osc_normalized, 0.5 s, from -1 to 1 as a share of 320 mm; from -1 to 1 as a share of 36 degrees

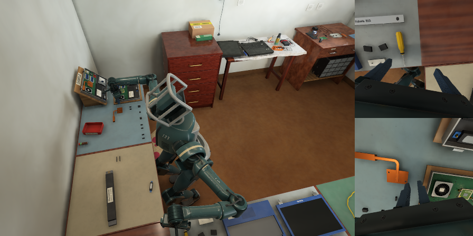R 254 -629 60, 0 -1 -100, 11 -99 1, 19. L 265 459 142, -1 0 -100, 83 -56 -1, 110. Base. Camera 370 685 1228, -30 -59 -75, -89 46 0

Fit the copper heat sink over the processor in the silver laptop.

[0.054, 0.134, -0.052, 0.003, -0.005, -0.501, 0.65, 0.000, 0.000, 0.000, 0.000, 0.000, 0.000, -1.00, 0.000, 0.000, 0.000]
